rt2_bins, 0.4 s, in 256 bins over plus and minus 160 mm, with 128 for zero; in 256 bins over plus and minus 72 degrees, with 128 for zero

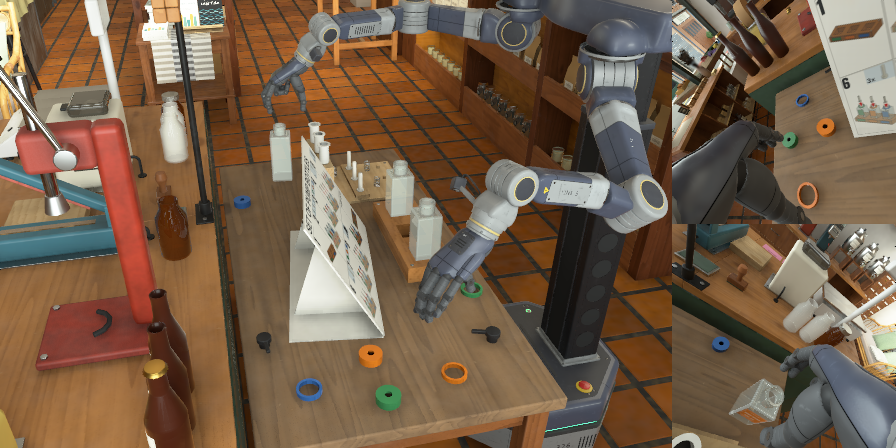R 705 -300 217, 0 0 -100, 99 -14 0, 75, tips 15 1 125, 24 92 125, 6 92 126, -10 40 66, -21 39 60. L 536 522 145, 0 0 -100, -94 -34 0, 96, tips 15 12 123, 21 -106 124, 4 -106 125, -13 -107 122, -28 -104 102. Base. Camera 905 1378 861, -17 -84 -52, -98 21 -2

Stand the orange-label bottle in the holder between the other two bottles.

0 139 113 118 128 127 127 55 128 128 128 128 128 128 128 128 128 128 128 128 128 128 128 128 128 128 128 128 128 0 128 128 128 128 128 128 128 128 128 128 128 128 128 128 128 128 128 128
